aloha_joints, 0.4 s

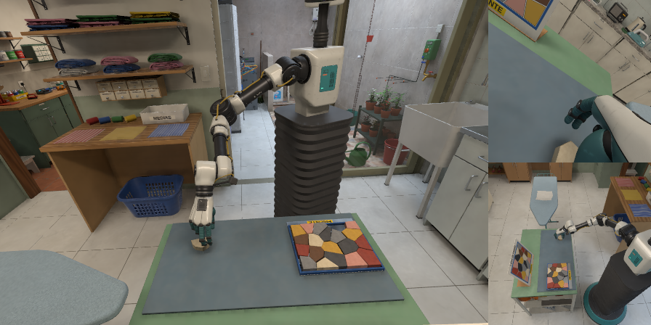R joints -17 65 75 57 -31 22, 346 -677 74, 0 1 -100, 89 -45 0, 57, tips 15 11 124, 24 83 125, 7 83 125, -10 40 66, -21 39 60. Torso joints 454. Base. Camera 922 -736 674, -82 29 -49, 36 93 -6
[-0.303, 1.141, 1.309, 0.989, -0.548, 0.381, 0.59, 0.015, 0.011, 0.124, 0.024, 0.083, 0.125, 0.007, 0.083, 0.125, -0.010, 0.040, 0.066, -0.021, 0.039, 0.060, 0.454, 0.000, 0.000, 0.000]

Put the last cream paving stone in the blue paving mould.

[-0.225, 1.095, 1.173, 0.962, -0.564, 0.388, 0.59, 0.015, 0.011, 0.124, 0.024, 0.083, 0.125, 0.007, 0.083, 0.125, -0.010, 0.040, 0.066, -0.021, 0.039, 0.060, 0.454, 0.000, 0.000, 0.000]
